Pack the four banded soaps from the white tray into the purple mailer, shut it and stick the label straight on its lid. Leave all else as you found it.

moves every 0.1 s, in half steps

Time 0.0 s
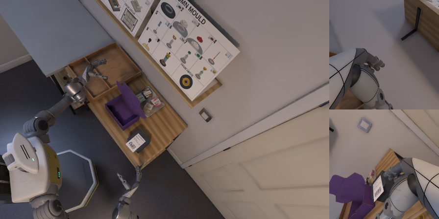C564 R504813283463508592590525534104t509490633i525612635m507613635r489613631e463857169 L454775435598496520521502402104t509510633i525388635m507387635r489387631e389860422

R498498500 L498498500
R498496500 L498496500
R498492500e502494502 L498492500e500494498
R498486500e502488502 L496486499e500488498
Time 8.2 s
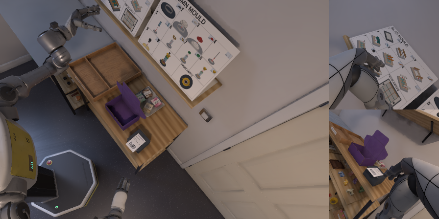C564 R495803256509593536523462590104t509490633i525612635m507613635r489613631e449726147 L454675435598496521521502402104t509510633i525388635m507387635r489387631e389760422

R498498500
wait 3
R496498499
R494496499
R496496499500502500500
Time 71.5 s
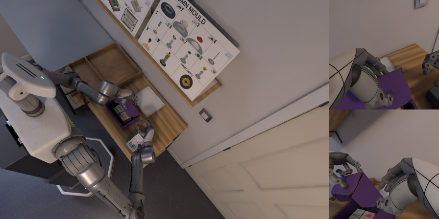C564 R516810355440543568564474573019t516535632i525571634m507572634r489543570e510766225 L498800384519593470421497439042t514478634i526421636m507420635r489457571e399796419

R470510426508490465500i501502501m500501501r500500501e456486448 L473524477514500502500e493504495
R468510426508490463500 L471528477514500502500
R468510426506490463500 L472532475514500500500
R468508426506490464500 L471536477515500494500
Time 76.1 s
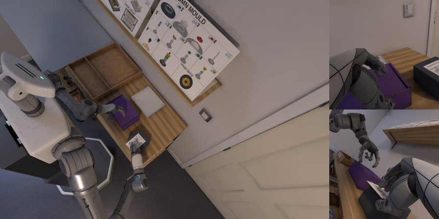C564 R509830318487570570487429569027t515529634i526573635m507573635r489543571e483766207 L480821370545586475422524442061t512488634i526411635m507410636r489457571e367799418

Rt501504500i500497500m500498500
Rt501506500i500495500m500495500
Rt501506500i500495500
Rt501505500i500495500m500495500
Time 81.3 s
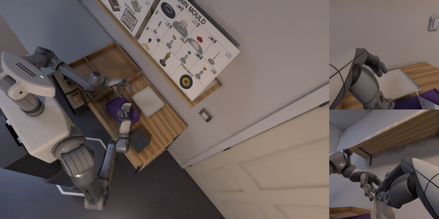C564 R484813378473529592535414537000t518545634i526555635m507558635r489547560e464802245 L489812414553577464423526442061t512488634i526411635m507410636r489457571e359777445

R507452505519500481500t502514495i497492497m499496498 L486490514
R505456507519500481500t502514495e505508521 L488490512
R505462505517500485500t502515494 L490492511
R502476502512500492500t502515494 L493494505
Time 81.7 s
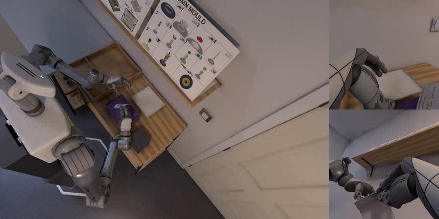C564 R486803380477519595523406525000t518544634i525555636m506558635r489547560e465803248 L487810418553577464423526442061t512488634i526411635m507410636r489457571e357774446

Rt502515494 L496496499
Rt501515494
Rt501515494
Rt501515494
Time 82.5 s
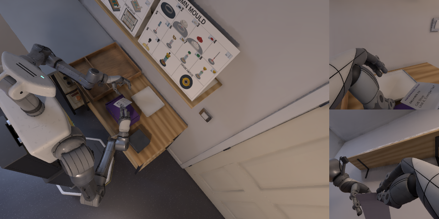C564 R486805379486515598526405518000t518545634i525556636m506558635r489547560e455805249 L487810418553577464423526442061t512488634i526411635m507410636r489457571e356774446

R486536489507534507500t501515494
R486536489507534507500t501517493i498490496m500495498
R488534490505530507500t501518492i498489495
R489530492503526507500t501519492m500494497 L500498498
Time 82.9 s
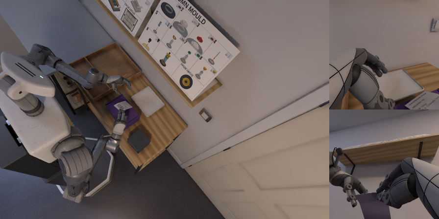C564 R484812377509510599533406507000t518545634i525555636m507558635r489547560e434805255 L486810418553577464423526442061t512488634i526411635m507410636r489457571e356774446

R493528493501516506500t501520492
R497524495499508504500t501520492i497489495
R499522496497502504500t501520491
R499520496497500504500t501520491
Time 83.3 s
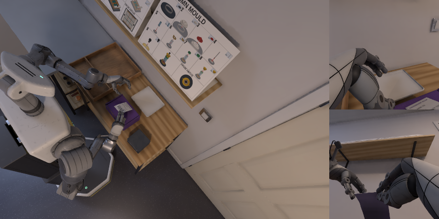C564 R483817376516511598537407504000t518545634i525555635m507558635r489547560e428805258 L486810418553577464423526442061t512488634i526411635m507410636r489457571e356774446

R499514496t501520492
Rt501519492
Rt501519492
Rt501520492
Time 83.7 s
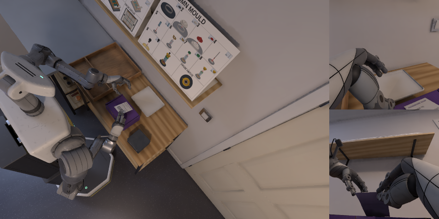C564 R483819376516512598538408505000t518545634i525556635m507558635r489547560e428805259 L486810418553577464423526442061t512488634i526411635m507410636r489457571e356774446

Rt501520492
R498500498495500507500t501520492 L513506482
R498500498487500516500t501520491 L529514460e538524488
R500502498482500523500t501519491 L541518446e552534480
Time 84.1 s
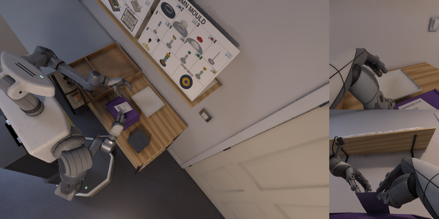C564 R483820377515519597544411510000t518545634i525556635m507558635r489547560e426804257 L490812413553577464423526442061t512488634i526411635m507410636r489457571e360776445

R503506496477502527500t501521491i497487495m499493497 L544520444
R501506496477502529500t501520491 L544520444
R499506496477500529500t501521491 L542520444
R497506495479500527500t501521491i497488494 L539520448
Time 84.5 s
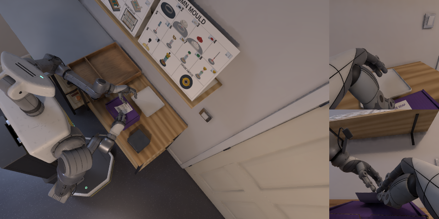C564 R483822376510534593559422522000t518545634i525555636m507558635r489547560e420801255 L498816404553577464423526442061t512488634i526411635m507410636r489457571e370785439

R497506495482500521500t501521491 L536524451
R499502496488500512500t501521491 L524526465e529522474
Rt501521491 L511528482
Rt501521491 L501524494
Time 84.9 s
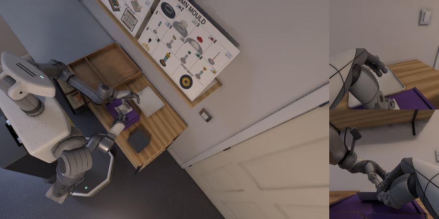C564 R483823376506544590567431529000t518545634i525556635m507558635r489547560e417800254 L504821397553577464423526442061t512488634i526411635m507410636r489457571e376790433

Rt501521491 L498520498
Rt501521491 L498516498
Rt501521491 L498516498
Rt501521491 L500518500
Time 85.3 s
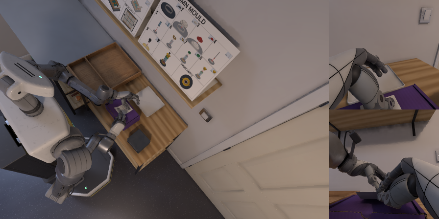C564 R482823376506544590566431529000t518545634i525556635m507558635r489547560e417800254 L503824397553577463423525442059t513486633i526411635m507410636r489457571e376791431

Rt501521491 L502516500502500500500
Rt501521491 Lt499504501
Rt500521491
Rt500518493i498489496m500495498 Lt499505501
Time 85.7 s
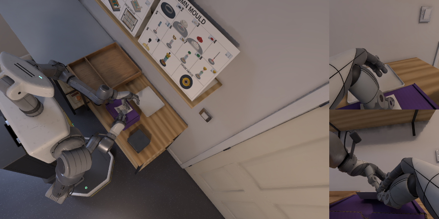C564 R482823376506544590566431529000t518545634i525556635m507558635r489547560e417800254 L503824397552577463422524442058t513485634i526411635m507410636r489457571e376790432

Rt500508497i499495498m500498499
Rt500499500i499500500m499500500 Lt499506501
Ri500501500m500501500 Lt499507501
Ri500501500m500501500
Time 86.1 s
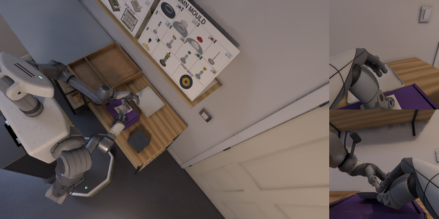C564 R482823376506544590566431529000t517543634i524557635m507559635r489547560e417800254 L503824397552577463422524442058t513485634i526411635m507410636r489457571e376790432

Rt500500499i500501500m500502500 Lt499508500
Rt500498500i500503500m500503500 Lt499509500
Rt499494500i500508500m500506500r500499502
Rt498488500i501511500m500509500r500499505 Lt498509500
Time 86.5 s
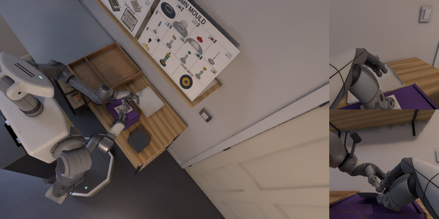C564 R482823376506544590566431529007t517539634i525562635m507563635r489546561e417800254 L503824397552577463422524442059t513486634i526411635m507410636r489457571e376790432

Rt497484500i501512500m500511500r500499506 Lt498510500
Rt498485499i501509500r500499506
Rt498488499r500499505 Lt498510500
Rr500498504
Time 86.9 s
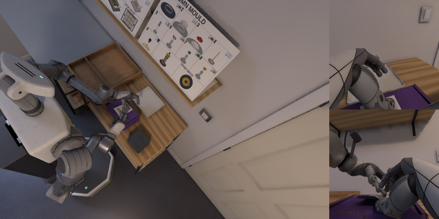C564 R483823376506544590566431529030t515527633i526573635m507573635r489544569e417801255 L504824397552577463422524442060t512487634i526411635m507410636r489457571e376790432

Rt499492500r500499503 Lt498510500
R497498493t500500501
Rt500502501 Lt498511500
Rt500503502
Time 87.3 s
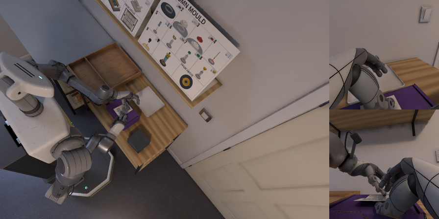C564 R482823375506544590566431529032t514524634i526573635m507573635r489544571e417800254 L504824397552577463422524442060t513486634i526411635m507410636r489457571e376790432

Rt500504501
Lt498512500
R502500500t500503500
R504500503
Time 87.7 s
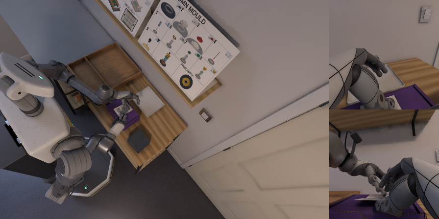C564 R482823376506544590566431529029t515528635i526573635m507573635r489544571e417800254 L504824397552577463422524442060t513486634i526411635m507410636r489457571e376790432

Lt498513500
hold
hold
R504498501492500513500
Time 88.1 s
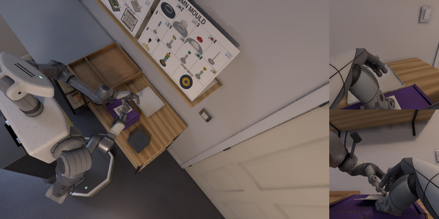C564 R483823376506544590567432529028t515529635i526573635m507573635r489544571e417800255 L504824397552577463422524442060t512487634i526411635m507410636r489457571e376790432

R506498503482500525500 Lt498513499
R506498503475500530500 Lt498514499
R504498501475500530500
R502498498477502527500
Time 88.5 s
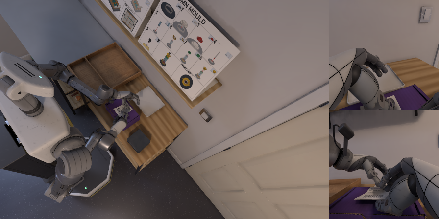C564 R483824376496557582578450538028t515529635i526573635m507573635r489544571e416800256 L504824397552577463422524442060t512487634i526411635m507410636r489457571e376790432

R499500496480502523500 Lt498514500
R493500493488500514500
R489500490
R485498483
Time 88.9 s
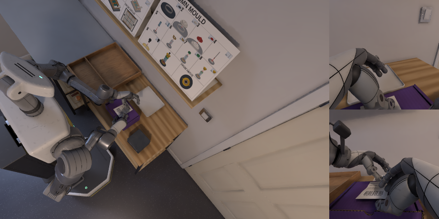C564 R481824375490564576583463542028t515529635i526573635m507573635r489544571e414800257 L504824397552577463422524442061t512487634i526411635m507410636r489457571e376790432

R481496481 Lt498513499
R484496487
hold
hold
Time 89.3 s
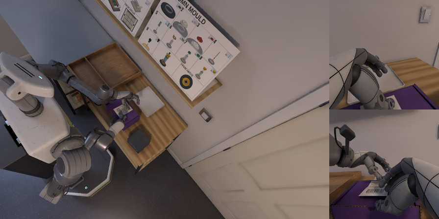C564 R479824373490564577583462542028t515529635i526573635m507573635r489544571e411798255 L504824397552577463422524442060t512487634i526411635m507410636r489457571e376790432

hold
R507494485t500497500i500503500m500503500 L492510499
R511486469t499493499i500507500m500507500 L480506497
R515480458500500498500t498490499i500510500m500510500 L459504493t498513499
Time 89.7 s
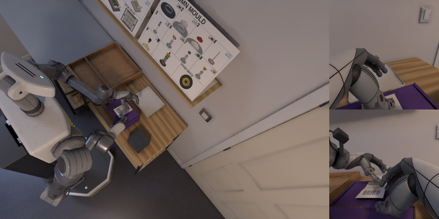C564 R481822369490564576583463542037t514524634i526577635m507578635r489544571e412798252 L502824397552577463423525442061t512488634i526411635m507410636r489457571e375791432

R518478454503500496500 L439506486
R524478451505500493500t499495500 L434508471t498510499e439510480
R532478453508500491500 L438508461t499508500e445512475
R540480454510500489500 L440508460t499507500e446510473
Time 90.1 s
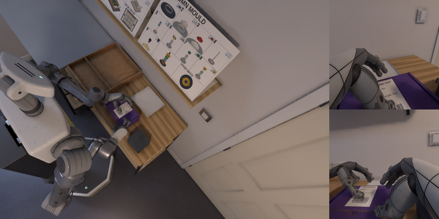C564 R485818361493562578581458541049t513518634i526583635m507583635r489544571e417796242 L491824392553577464423525442064t512490633i526411635m507410636r489457571e364792429

R542480454510500489500 L444508470t499505500e445506477
R540480454510500488500 L461506504t499505499e458494495
R538480454510500488500 L484504534t499505499e477484516
R538482456510500488500 L516504551e508482528
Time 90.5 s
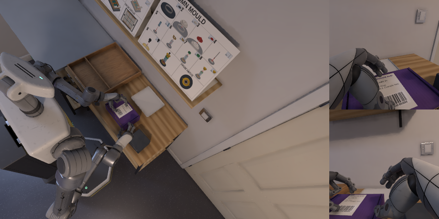C564 R494814352497556583577449538049t513518634i526583635m507583635r489544571e425793232 L483824392553577464423525442065t512491633i526411635m507410636r489457571e356791428

R542482456508502487500 L540504551t500501500e532486528
R541484458510502489500 L555502550t500498501e544490526
R541482458510500489500 L559504546t501496501e547492520
R537484460510500489500 L559504534t501495500e551498512
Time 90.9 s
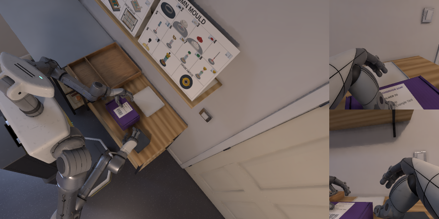C564 R504809342502550587572439533049t513518634i526583635m507583635r489544571e432789223 L494824402552577463422525442066t512492633i526411635m507410636r489457571e364788435

R535484461508500489500 L558504516t501494500e553504501
R530488468508500491500 L555504485t501494500e553516485
R522490475505500495500 L545504459t501495501e548524469
R511494486503500496500 L517504444e522530463
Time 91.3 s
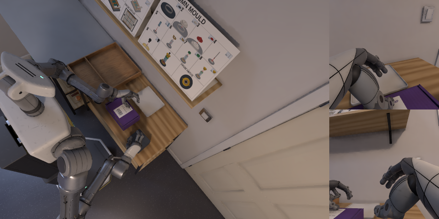C564 R510807337505546589569434531049t513518634i526583635m507583635r489544571e438786218 L504824399552577464422525442057t513484633i526411635m507410636r489457571e375789434

L483502442e494528464
R496498499 L459502444e469524466
L445502450t499505501e459520469
L443504452t499505501e454518470
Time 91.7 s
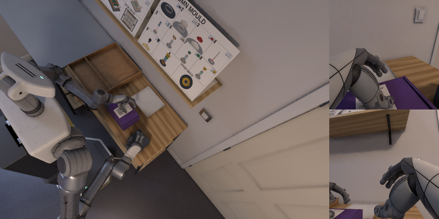C564 R510806336505546589568434531049t513518634i526583635m507583635r489544571e438786218 L496824388553577464423526442056t513482634i526411635m507410636r489457571e371793428

L443500454t499506500e454514472
L453484466t499507500e464504486
L460466483t499507500e473494506
L459450515t500502500e470476532
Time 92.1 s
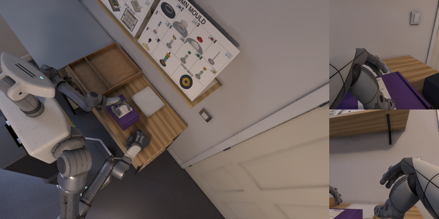C564 R510807336505546589568434531049t513518634i526583635m507583635r489544571e438786218 L487820383553577464423526442063t512489634i526411635m507410636r489457571e364795425

L452446545e455456551
L443450572t500499500e439438561
L437458585t500499500e427428561
L433462588e420422556
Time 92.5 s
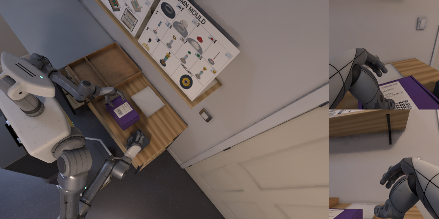C564 R510807336505546589568434531049t513518634i526583635m507583635r489544571e438786218 L476810397553577464423526442062t512489634i526411635m507410636r489457571e352783436

L435462585e419418547
L443468574e429424535
L456474560e445436525
L474484534
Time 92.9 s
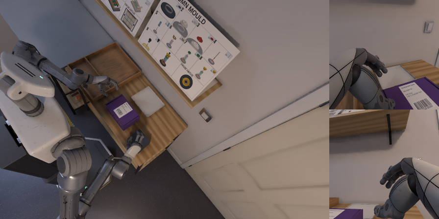C564 R509807336505546589568434531049t513518634i526583635m507583635r489544571e438786218 L465804412553577464423526442062t512488634i526411635m507410636r489457571e338768444

hold
hold
hold
hold
hold
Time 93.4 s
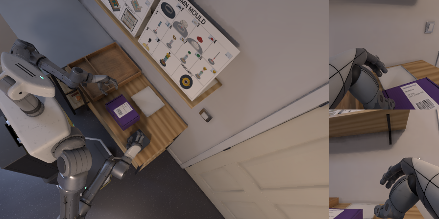C564 R510807336505546589568434531049t513518634i526583635m507583635r489544571e438786218 L465804412553577464423526442062t512488634i526411635m507410636r489457571e336766444

R496498497
R497498495
hold
R498500498
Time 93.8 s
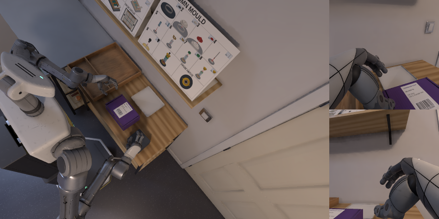C564 R509806336505546589568434531049t513518634i526583635m507583635r489544571e438786217 L465804412553577464423526442062t512488634i526411635m507410636r489457571e336766444

hold
hold
hold
hold
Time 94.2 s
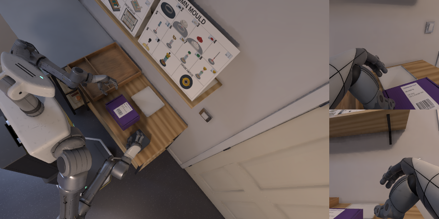C564 R509807336505546589568434531049t513518634i526583635m507583635r489544571e438786218 L465804412553577464423526442062t512488634i526411635m507410636r489457571e336766444

hold
